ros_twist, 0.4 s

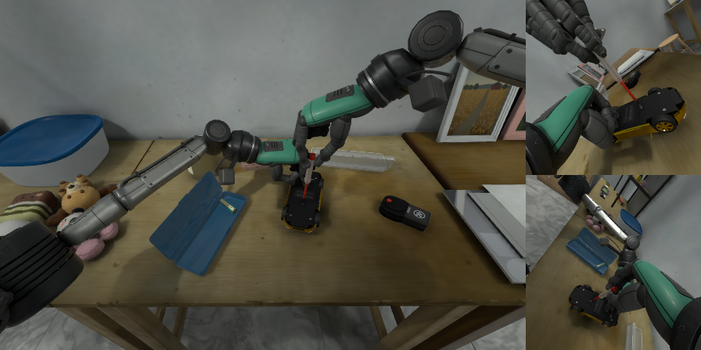R 551 -51 164, 1 8 -100, 19 98 8, 0, tips 13 39 123, 24 56 125, 6 51 124, -10 43 56, -22 41 51. L 613 -48 50, 7 -48 -87, -8 87 -49, 0, tips 21 -44 80, 17 -51 125, 6 -43 74, -10 -40 66, -23 -39 60. Base. Head 5 25. Camera 220 6 420, 74 7 -66, 8 -100 -2

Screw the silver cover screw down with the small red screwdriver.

right_twist: {linear: {x: 0.009, y: 0.019, z: 0.000}, angular: {x: -0.16, y: 0.08, z: 0.00}}
right_gripper: {position: 0.000}
right_thumb: {thumb_x: -0.001, thumb_y: -0.005, thumb_z: 0.002}
right_index: {index_x: 0.000, index_y: 0.000, index_z: 0.000}
right_middle: {middle_x: 0.000, middle_y: 0.000, middle_z: 0.000}
right_ring: {ring_x: 0.000, ring_y: 0.000, ring_z: 0.000}
right_little: {little_x: 0.000, little_y: 0.000, little_z: 0.000}
left_twist: {linear: {x: 0.000, y: 0.000, z: 0.000}, angular: {x: 0.00, y: 0.00, z: 0.00}}
left_gripper: {position: 0.000}
left_thumb: {thumb_x: 0.000, thumb_y: 0.000, thumb_z: 0.000}
left_index: {index_x: 0.000, index_y: 0.000, index_z: 0.000}
left_middle: {middle_x: 0.000, middle_y: 0.000, middle_z: 0.000}
left_ring: {ring_x: 0.000, ring_y: 0.000, ring_z: 0.000}
left_little: {little_x: 0.000, little_y: 0.000, little_z: 0.000}
cmd_vel: {linear: {x: 0.000, y: 0.000}, angular: {z: 0.000}}
head: {pan: 0.00, tilt: 0.00}
